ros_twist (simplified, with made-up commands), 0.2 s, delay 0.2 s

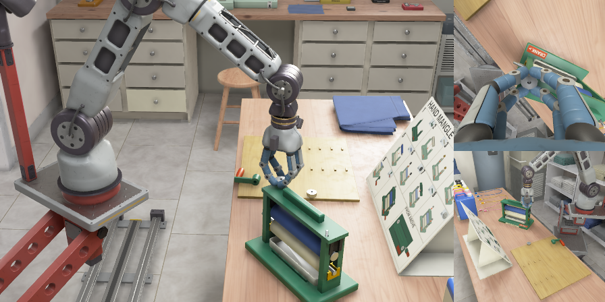R 497 -488 198, 0 0 -100, 10 -99 0, 0, tips 19 -8 145, 18 7 145, -18 8 146, -18 -8 145. Base. Camera -551 -1165 947, 68 55 -47, 63 -78 -1

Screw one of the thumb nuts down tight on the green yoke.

twist: {linear: {x: -0.001, y: 0.001, z: -0.004}, angular: {x: 0.00, y: 0.01, z: -2.11}}
gripper: {position: 0.001}
thumb: {thumb_x: 0.000, thumb_y: 0.000, thumb_z: 0.000}
index: {index_x: 0.000, index_y: 0.000, index_z: 0.000}
middle: {middle_x: 0.000, middle_y: 0.005, middle_z: 0.000}
ring: {ring_x: 0.000, ring_y: 0.000, ring_z: 0.000}
cmd_vel: {linear: {x: 0.000, y: 0.000}, angular: {z: 0.00}}
